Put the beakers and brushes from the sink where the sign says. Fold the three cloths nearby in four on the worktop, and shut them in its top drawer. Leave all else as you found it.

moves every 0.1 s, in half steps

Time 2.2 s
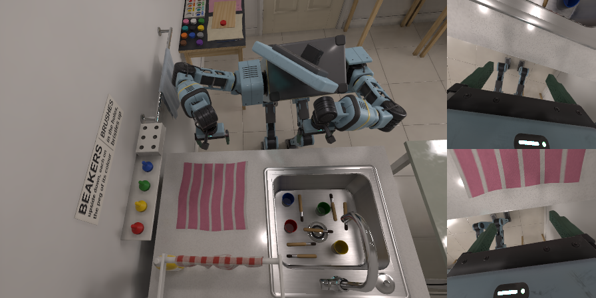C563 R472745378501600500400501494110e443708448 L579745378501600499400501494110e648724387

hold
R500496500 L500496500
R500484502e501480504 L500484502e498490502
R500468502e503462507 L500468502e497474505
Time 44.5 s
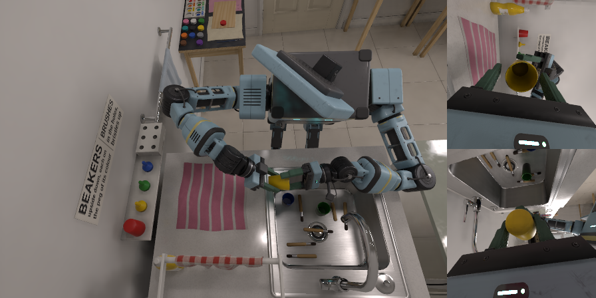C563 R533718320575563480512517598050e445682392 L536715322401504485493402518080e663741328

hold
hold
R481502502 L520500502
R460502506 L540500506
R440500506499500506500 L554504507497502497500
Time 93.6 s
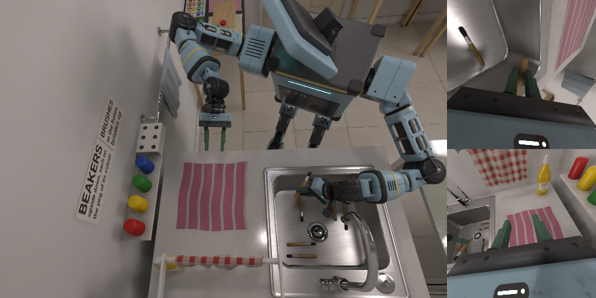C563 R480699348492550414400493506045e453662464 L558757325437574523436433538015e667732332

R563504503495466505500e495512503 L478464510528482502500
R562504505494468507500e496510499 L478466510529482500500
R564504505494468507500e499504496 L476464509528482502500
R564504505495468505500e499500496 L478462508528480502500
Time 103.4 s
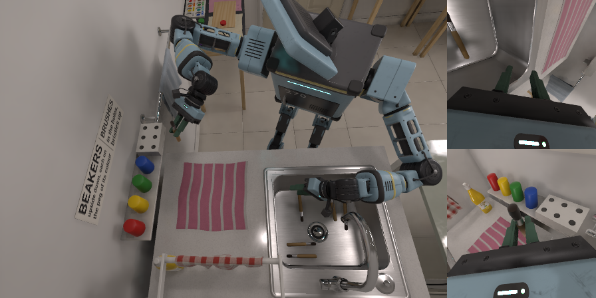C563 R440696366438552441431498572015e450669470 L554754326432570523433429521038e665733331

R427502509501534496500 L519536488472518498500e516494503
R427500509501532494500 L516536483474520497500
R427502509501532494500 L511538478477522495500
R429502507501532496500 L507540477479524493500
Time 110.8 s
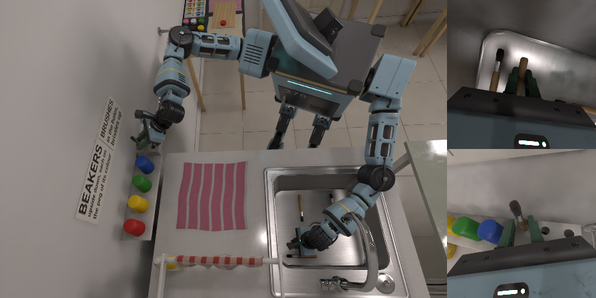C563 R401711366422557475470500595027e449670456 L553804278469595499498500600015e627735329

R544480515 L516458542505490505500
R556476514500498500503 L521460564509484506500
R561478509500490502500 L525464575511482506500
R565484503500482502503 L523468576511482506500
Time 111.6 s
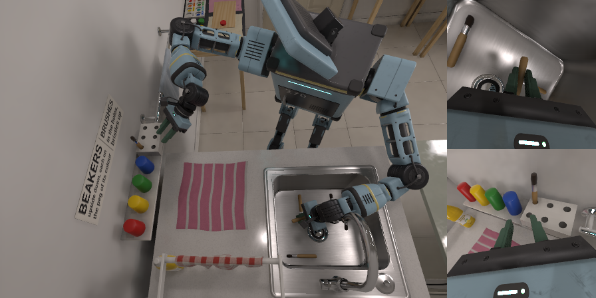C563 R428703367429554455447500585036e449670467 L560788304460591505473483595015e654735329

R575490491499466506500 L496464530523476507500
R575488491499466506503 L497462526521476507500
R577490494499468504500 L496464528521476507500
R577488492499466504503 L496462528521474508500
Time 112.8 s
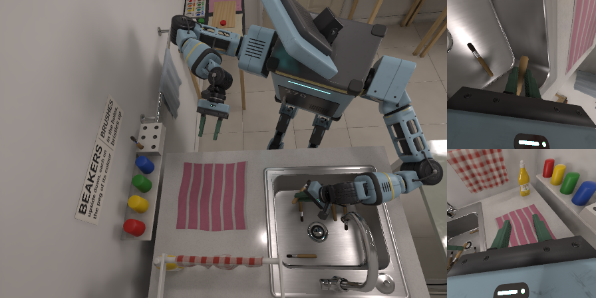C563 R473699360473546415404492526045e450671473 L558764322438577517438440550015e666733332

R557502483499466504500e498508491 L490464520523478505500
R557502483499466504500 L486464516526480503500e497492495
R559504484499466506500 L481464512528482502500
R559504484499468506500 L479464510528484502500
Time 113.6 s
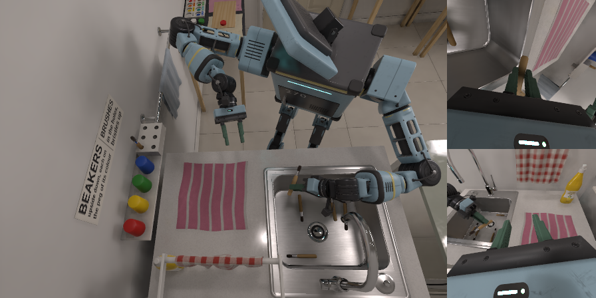C563 R498700353514543411404485477045e450669467 L550748327429565527433426503015e662732330

R558502486499466504500 L478464508528484502500
R552502488499470504500 L480464508528482502500
R539504492499478504500 L480462508528482502500
R524502495500486502500 L478462508526484501500
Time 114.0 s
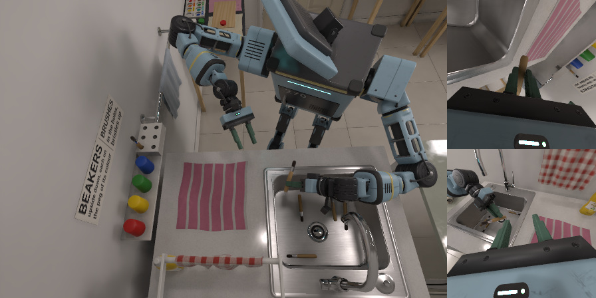C563 R509701350532543416411482457045e452664461 L546740329425558531435427478015e659732329

L478462508528484502500
R502500500 L478464510528482502500
L476464509529482500500
L471464512529486500500
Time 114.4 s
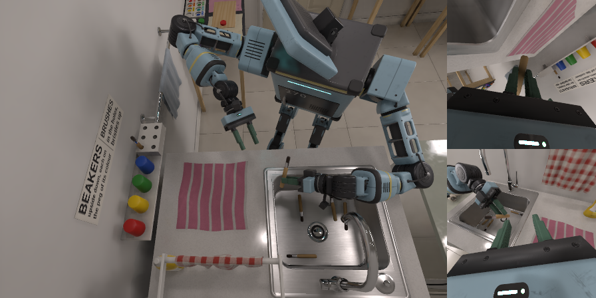C563 R511701350534544417413482455045e452663461 L542733331421552532439433458015e655732328

L462462516529488498500
L455462521531490496500e457488489
L450462522531490496500
L450462522531490496500
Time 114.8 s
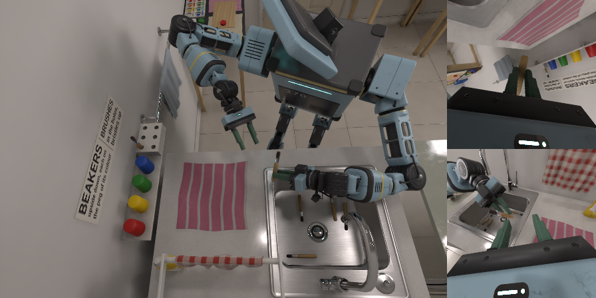C563 R510701350534544417413482455045e452663461 L532724335419544537443448437015e647730326

L450462522531490496500
L450462522531490496500
L448462522531492496500
L455466519527492498500
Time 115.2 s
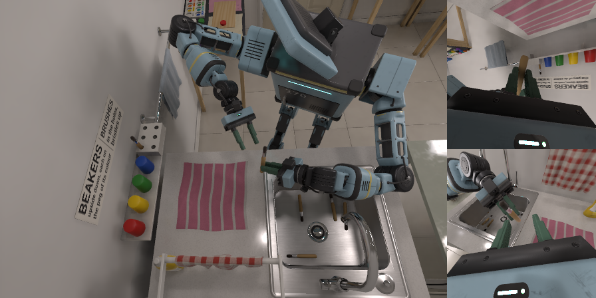C563 R511701350534544417413482455045e452663461 L521715340417537542446466423015e636729325

L466474515521494498500
L479482510515496499500
hold
hold
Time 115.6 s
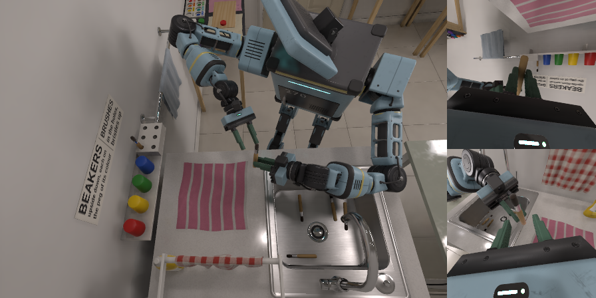C563 R511701350534544417413482455045e452663461 L516711342416533543448476418015e631728325

hold
R506512489 L500500500
R513524476500498498500
R520528463
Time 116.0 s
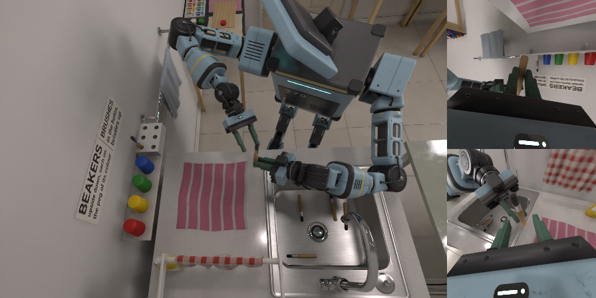C563 R512703348534544417413482455045e452664457 L516711342416533543448476418015e631728325

R522522456500500498500
R520512461
R514502472 L500500500
R509500488
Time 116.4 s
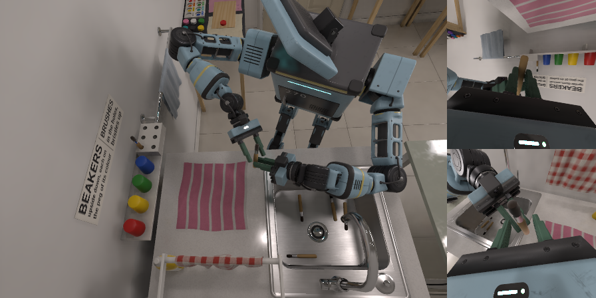C563 R516706340535544417413483454045e453665446 L516711342416533543448476418015e631728325

hold
hold
hold
R500500500500500500497
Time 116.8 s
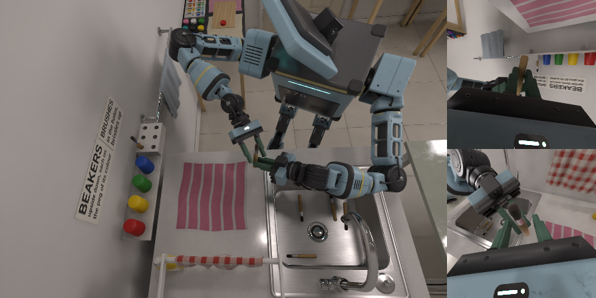C563 R516706340535543417412483455045e453666445 L515711342416533543448476418015e631728325

hold
hold
R500498500500500500497
hold
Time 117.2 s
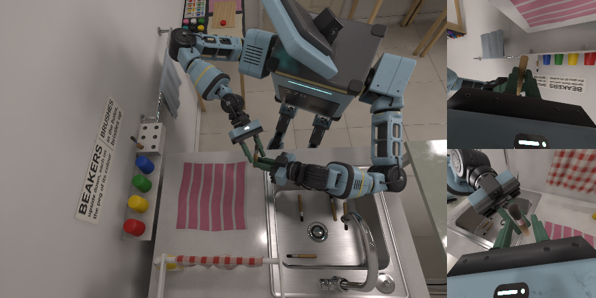C563 R516706340535543417412483455039e453665445 L515711342416533543448476418015e631728325

R500500500500500500497
hold
R500500500500500500497
hold
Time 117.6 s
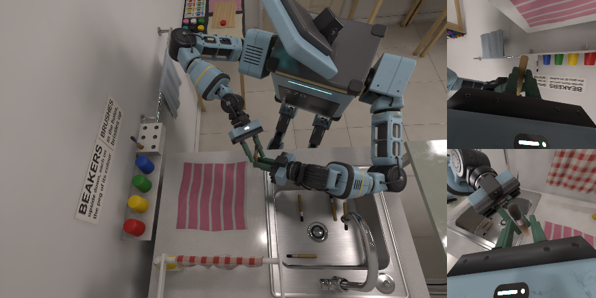C563 R516706340535543417412483455033e453665445 L515711342416533543448476418015e631728325

R500500500500500500497
hold
R500500500500500500497
hold
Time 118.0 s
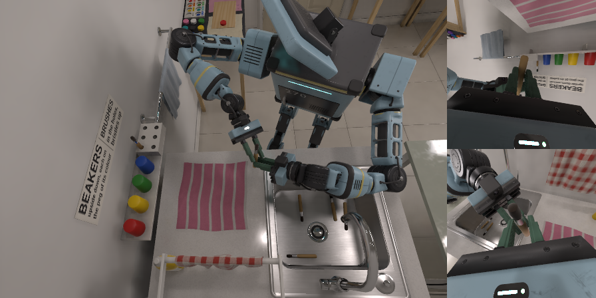C563 R516706340535543417412483455027e453665445 L515711342416533543448476418015e631728325

R500500500500500500497
hold
R500500500500500500497
hold
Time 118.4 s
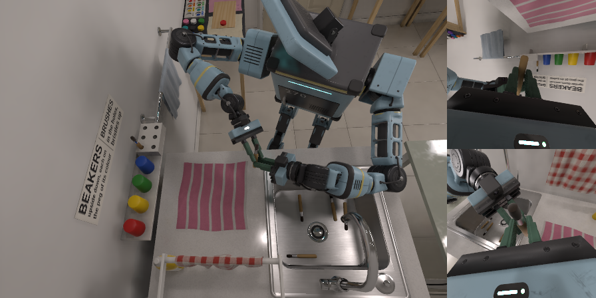C563 R516706340535543417412483455021e453665445 L515711342416533543448476418015e631728325

R500500500500500500497
hold
R500500500500500500497
hold
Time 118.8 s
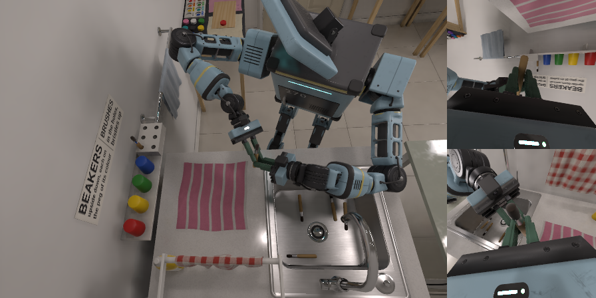C563 R516706339534543417412483455016e453665445 L516712342416533543448476418015e631728325

R502500500500498500497
hold
hold
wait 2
L498500500500500500523
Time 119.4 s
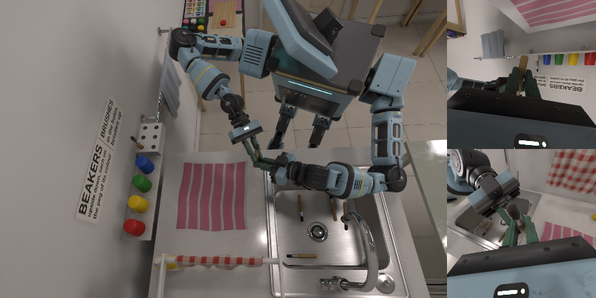C563 R516706339535543417413483454015e453665445 L516711342416533543448476418015e631728325

hold
hold
hold
hold
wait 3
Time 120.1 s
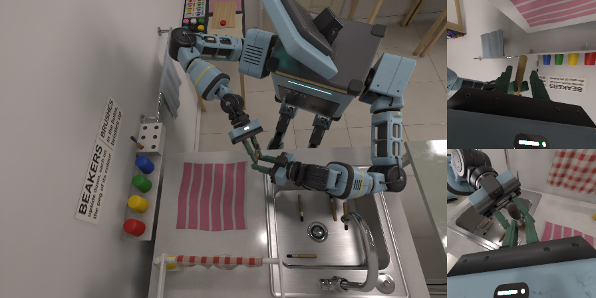C563 R517706339535543417413483454015e453665445 L515711342416533543448476418038e631728325

R491494512500502500500 L516496493500500500504
R480488526500506498500 L532492484498500500507
R465484531500514498500e488512548 L541498480490502500500
R451484530500522498500 L543510482482506500506
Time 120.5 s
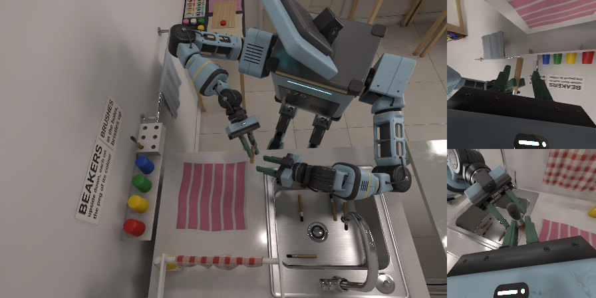C563 R512704344531543415410484459015e451666452 L521711339416535543448473419045e635727324

R442488524501528496500 L538524486474510499500
R439490520501532496500 L531532488469512500506
R437490517503532497500 L529536488469512500500
R439490518503532495500 L531536490469512500505
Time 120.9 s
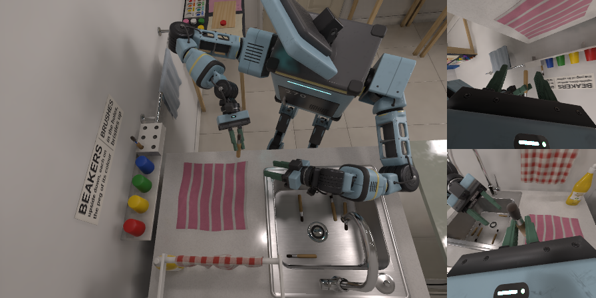C563 R499702349513544411403487479015e449669461 L528717336420544541442457431057e641728324

R439492520501534494500 L531536490467512499500
R438492522501534496500 L529538488468512497506
R436492521501532496500 L529536488470510498500e529494500
R436490521503532497500 L529536488469510500500e531494500
